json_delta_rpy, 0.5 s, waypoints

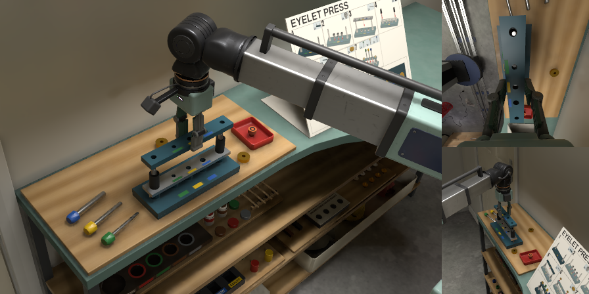R 672 264 150, 0 0 -100, 100 0 0, 34. Camera 59 795 842, 53 -54 -66, -67 -74 7

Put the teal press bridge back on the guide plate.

{"arm": {"position": {"x": 0.9, "y": -0.5, "z": -24.1}, "grip": 0.25}}
